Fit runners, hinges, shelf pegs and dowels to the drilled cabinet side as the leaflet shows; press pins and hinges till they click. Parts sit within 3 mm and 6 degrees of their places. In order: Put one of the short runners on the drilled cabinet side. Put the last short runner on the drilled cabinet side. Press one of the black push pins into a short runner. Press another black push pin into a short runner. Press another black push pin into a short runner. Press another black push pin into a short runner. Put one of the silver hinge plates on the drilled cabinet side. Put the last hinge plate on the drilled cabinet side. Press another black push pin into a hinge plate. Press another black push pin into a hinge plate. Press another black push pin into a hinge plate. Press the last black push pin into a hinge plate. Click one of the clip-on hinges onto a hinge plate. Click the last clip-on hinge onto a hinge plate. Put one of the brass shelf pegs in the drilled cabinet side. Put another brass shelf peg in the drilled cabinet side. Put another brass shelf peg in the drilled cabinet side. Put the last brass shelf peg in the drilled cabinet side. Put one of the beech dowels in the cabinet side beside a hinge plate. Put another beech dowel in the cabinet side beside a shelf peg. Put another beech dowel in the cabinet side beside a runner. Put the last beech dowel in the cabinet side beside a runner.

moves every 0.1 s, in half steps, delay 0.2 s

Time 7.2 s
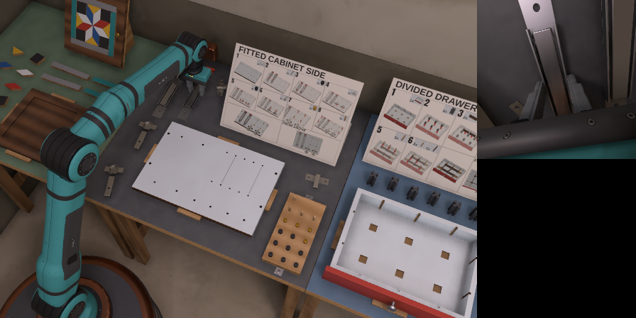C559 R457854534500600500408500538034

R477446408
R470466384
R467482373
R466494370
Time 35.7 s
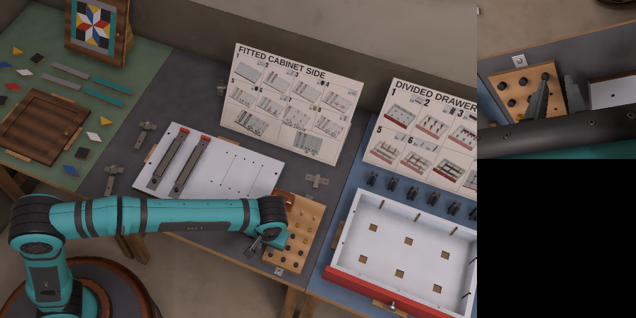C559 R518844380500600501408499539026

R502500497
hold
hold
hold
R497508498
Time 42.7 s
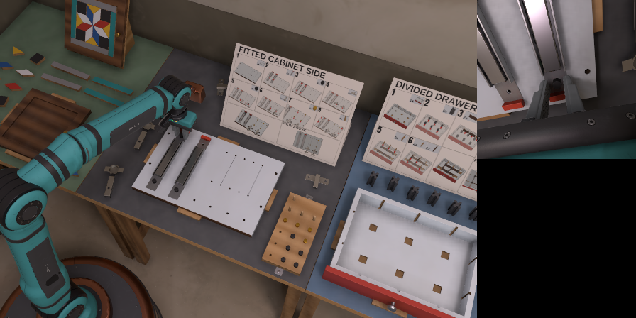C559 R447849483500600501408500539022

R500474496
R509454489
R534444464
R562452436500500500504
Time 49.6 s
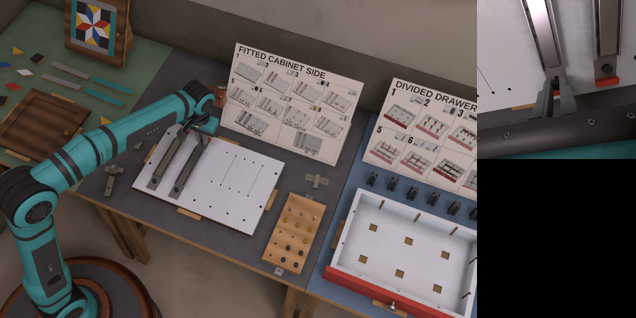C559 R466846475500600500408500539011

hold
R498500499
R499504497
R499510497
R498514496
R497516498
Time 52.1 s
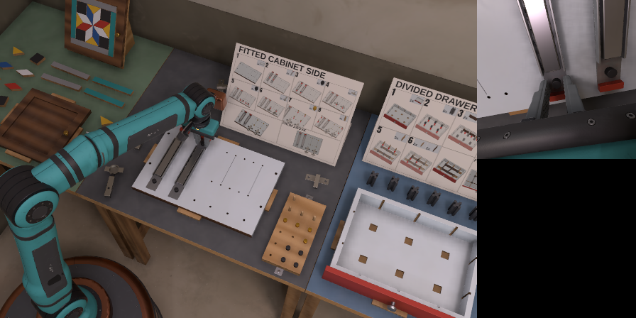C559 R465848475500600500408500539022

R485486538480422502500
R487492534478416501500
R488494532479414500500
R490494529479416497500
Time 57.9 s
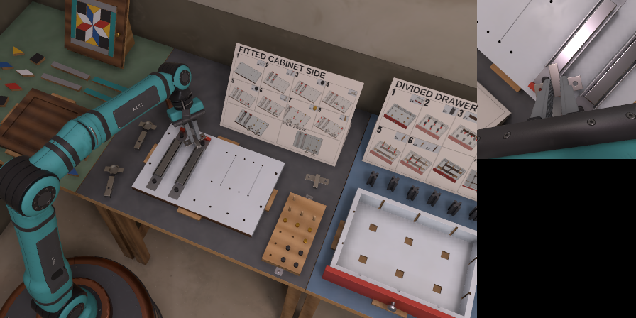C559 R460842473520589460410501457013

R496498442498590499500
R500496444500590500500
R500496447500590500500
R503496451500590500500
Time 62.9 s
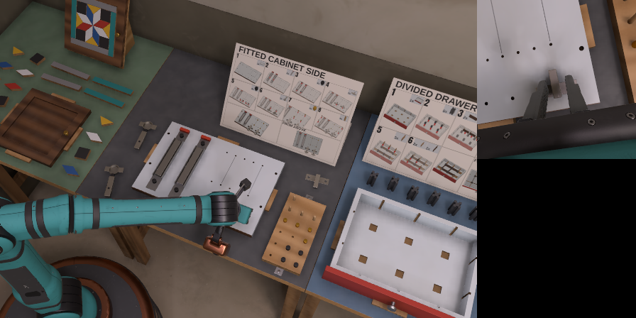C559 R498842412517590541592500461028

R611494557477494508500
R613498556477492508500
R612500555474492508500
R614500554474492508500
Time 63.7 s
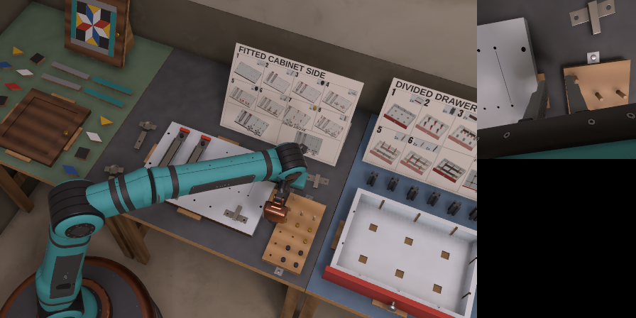C559 R536840430505599516595501469028

R598518547481494505500
R581530540486496504500
R552538525490496501500
R527536513
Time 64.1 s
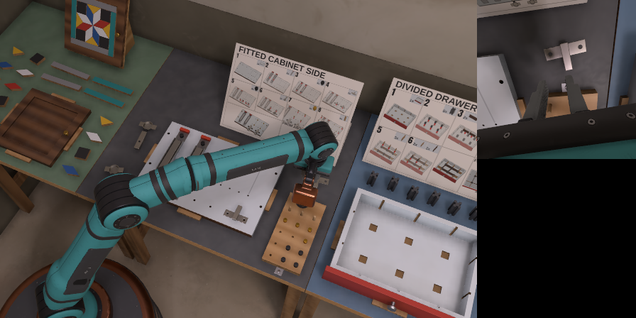C559 R554842439500600503596501472028

R510524503
hold
hold
hold
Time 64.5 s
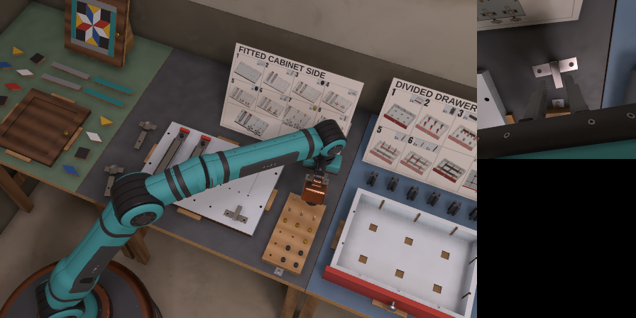C559 R559848441500600500596500474028

hold
R498510499
R498524499
R498532499500502500500
R497530498
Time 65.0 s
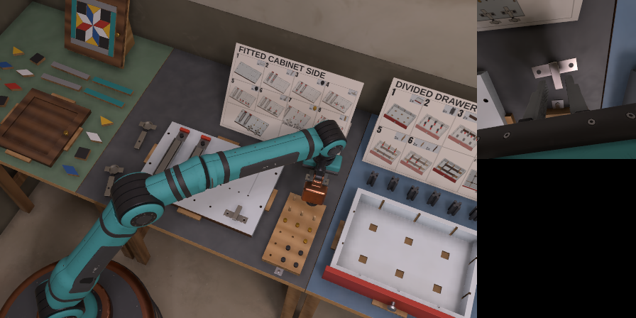C559 R559848441500600500596500474028

R497518498
R497508498500500500472
hold
hold
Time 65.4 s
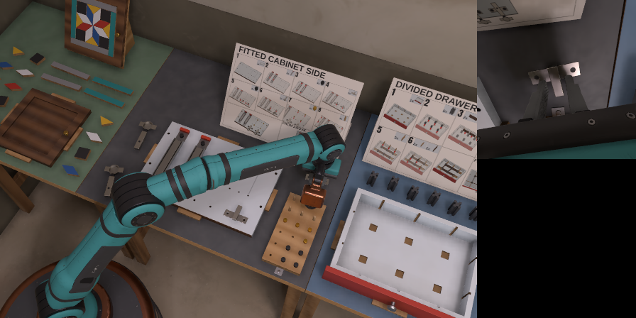C559 R559854441500600500596500473028

hold
R498494499
R498472499
R495446497500496500500
R468424491501480498500
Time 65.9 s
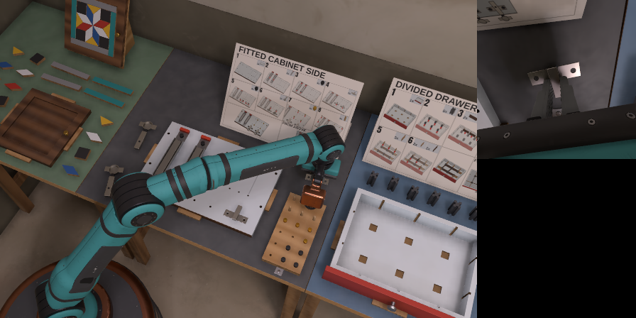C559 R559854441500600500596500473013

R439418486501458498500
R410438480501436498500
R397460478500420500500
R397484478500414500500
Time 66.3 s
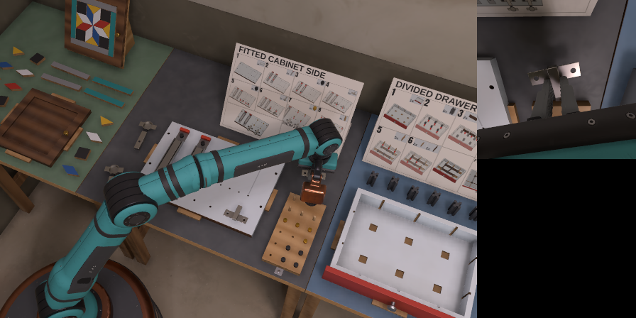C559 R554843440500600500599500487013

R402494478500412500500
R408496479500412500500
R410496480500410500500
R414496481500410500500
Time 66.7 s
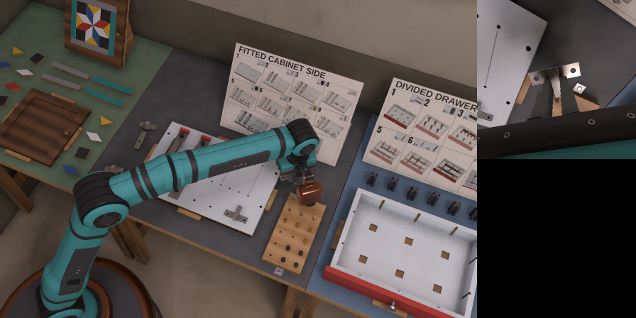C559 R537840437500600500593500536013

R414496481500410500500
R417496480500412500500
R419496481500412500500
R420496482500412500500
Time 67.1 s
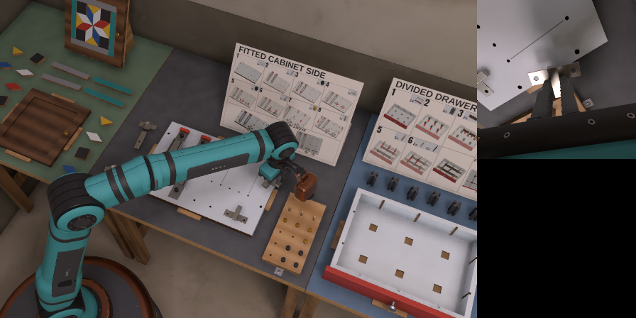C559 R523840434500600500563500578013

R420496482500410500500
R418496483500410500500
R416496482500410500500
R416496482500412500500
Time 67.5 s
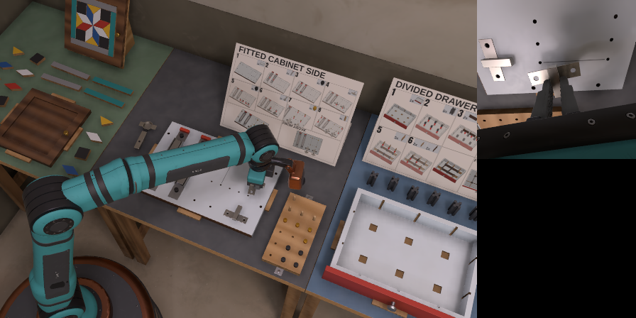C559 R510840431500600500516500599013

R415496479502412501500
R412496480502412501500
R408496479502412501500
R404498479500410500500
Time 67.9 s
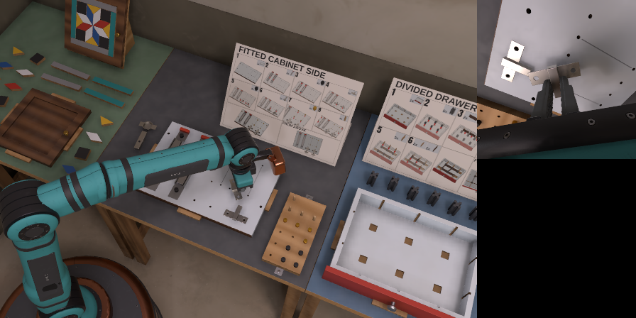C559 R496840429500600500464500593013

R399500479500412500500
R400512477500416500500
R406526478500426500500
R433538484500450500500
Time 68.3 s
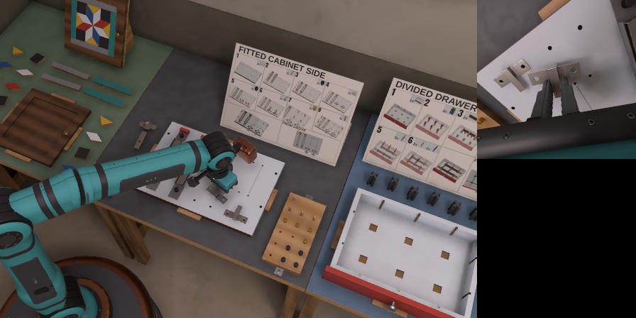C559 R480841425500600500423500563013

R461540491
R486528496
hold
hold
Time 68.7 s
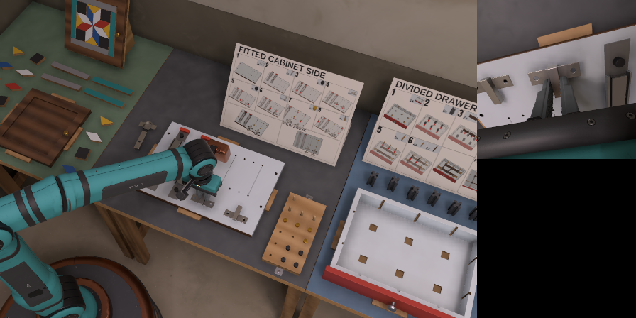C559 R469847423501600500408501539013

hold
R497500498500498500500
R497504498
R497506498
R499506497
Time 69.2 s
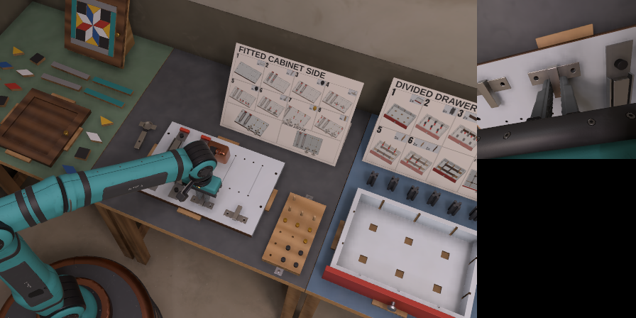C559 R469848423500600500408500539013

hold
R498500499500500500515
hold
hold
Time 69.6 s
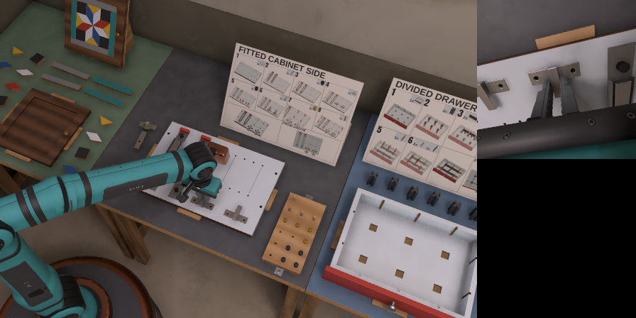C559 R469850423500600500408500539013

hold
R499494497
R506478494
R516460488500496500500
R546458469500480500500
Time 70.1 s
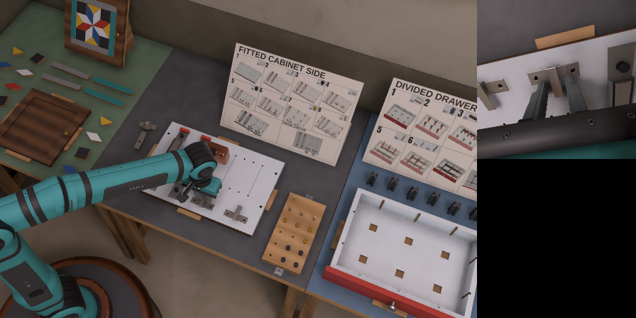C559 R469850423500600500408500539028

R577468450500460500497
R601482436500440500500
R611492432500428500500
R605496433500420500500
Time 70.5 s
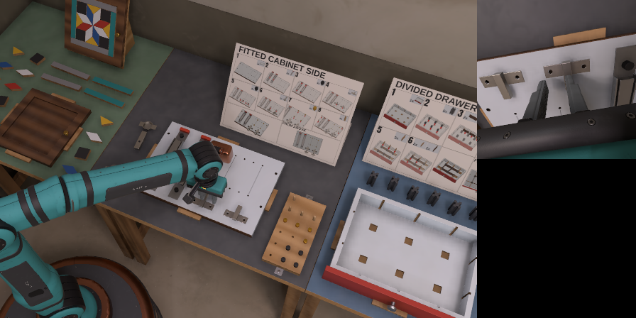C559 R475844419500600500405500530025

R601498436500416500500
R599498437499414497500
R598498438499414497500
R598498438499416497500
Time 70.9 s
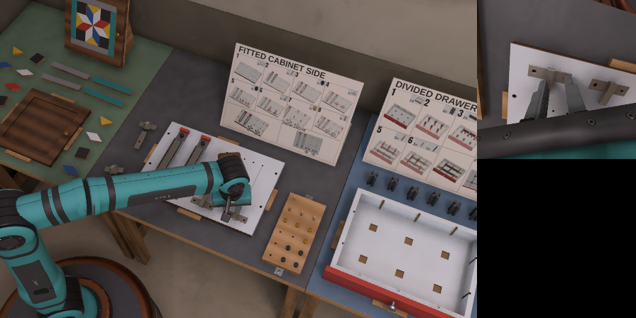C559 R494843408499600501401499486025

R598498438498416499500
R602498434498418499500
R605498433498418499500
R601500436500428500500
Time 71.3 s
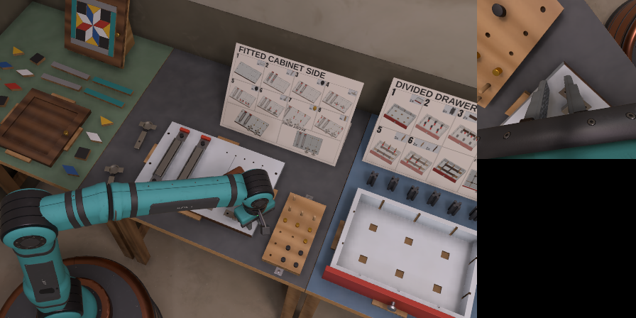C559 R510843398500600501420500440025

R590502443500442500500
R569506456500462500500
R547510470498478499500
R523508483
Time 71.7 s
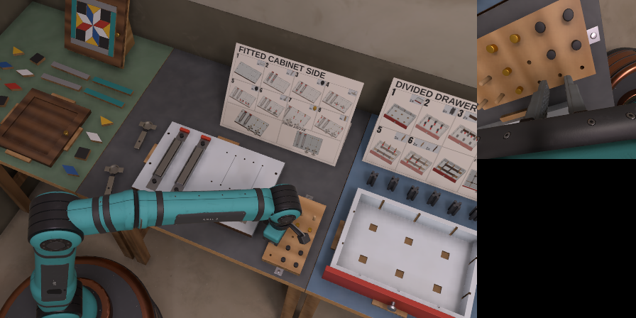C559 R527844387499600501452500412025

R509502492
hold
hold
hold
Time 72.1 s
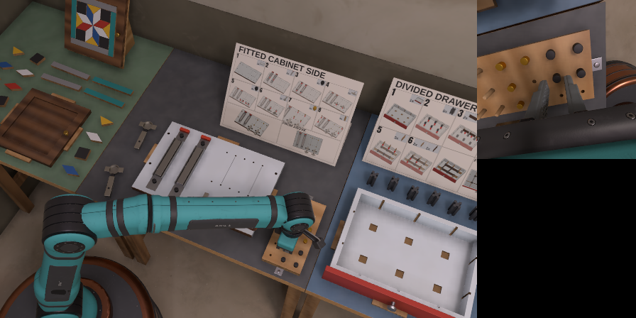C559 R534845383499600500461500408025

R498508499
R498518499
R497524498
R498522499
R497514498
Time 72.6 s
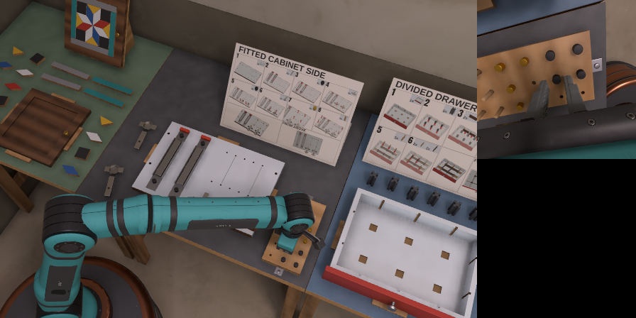C559 R534847383500600500461500408025

R498508499
hold
hold
R498498499501500498475
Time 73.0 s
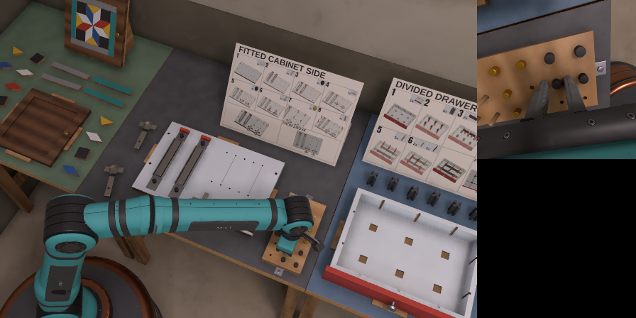C559 R534850383500600500461500408025

hold
hold
R497498498500500500500
R497494498
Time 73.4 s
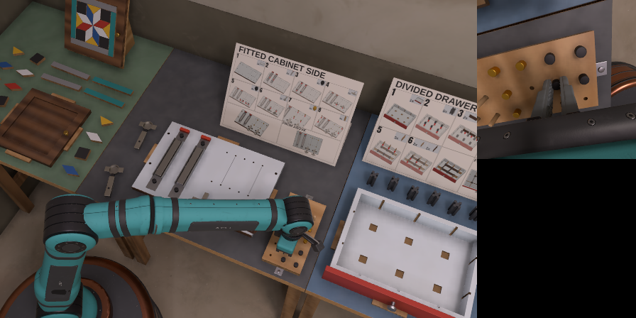C559 R534850383500600500461500408012

R496472500
R488450505
R455440522
R419448541
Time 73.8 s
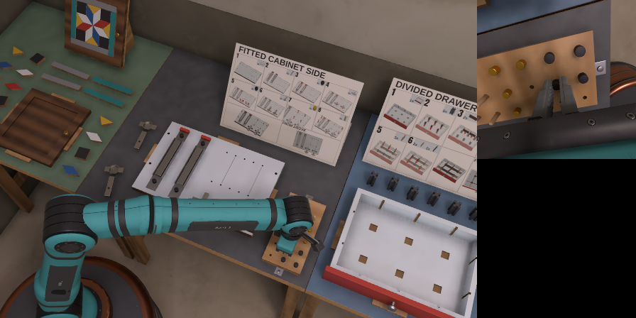C559 R534849383500600500461500408011

R388468558
R376484563
R373494565
R373496565
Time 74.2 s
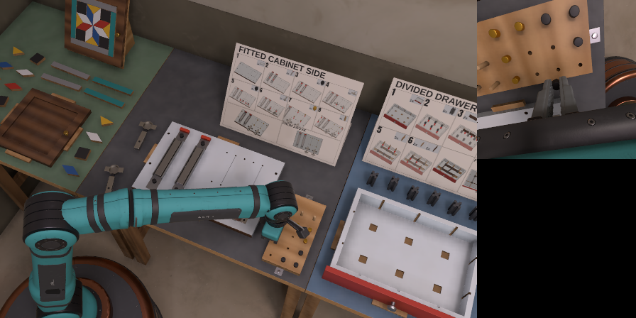C559 R521841391501600500461500408011

R373498565
R373498565
R373498565
R373496565
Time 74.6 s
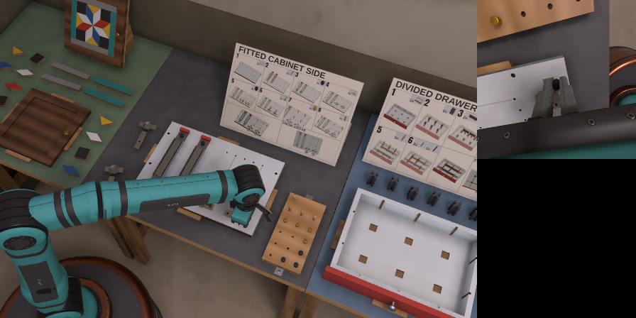C559 R500841402501600500461500408011

R373496565
R373498565
R380504560
R393510554
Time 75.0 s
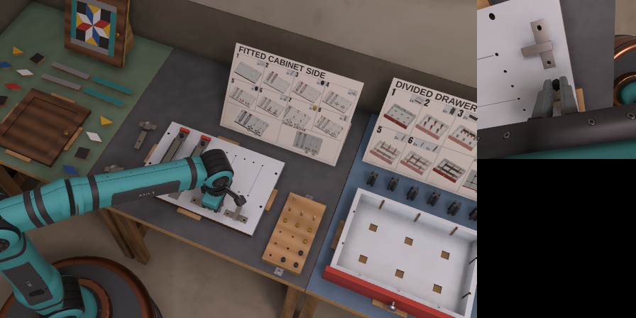C559 R479841413501600500461500408011

R425520538
R455526522
R481522510
hold
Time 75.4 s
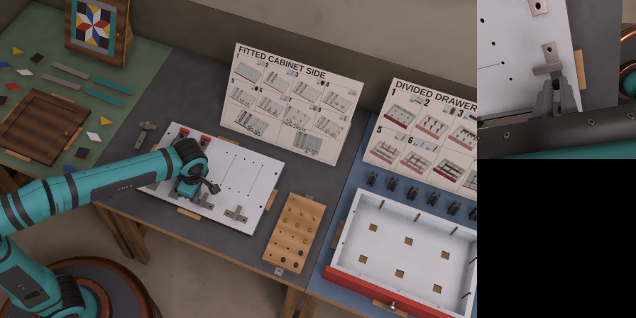C559 R463843422501600500461500408011

hold
hold
R498502496
R498506496
R498512496
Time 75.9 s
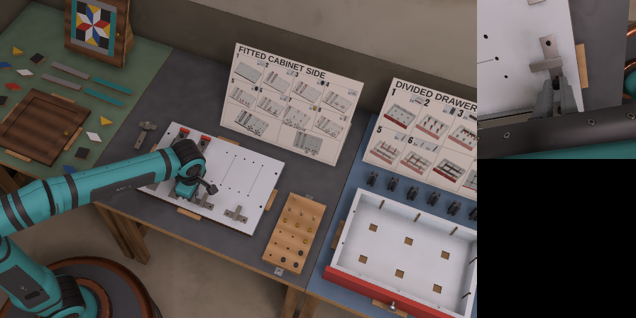C559 R461846423500600500461500408011

R499514497
R498518499
R499520497
R499522497
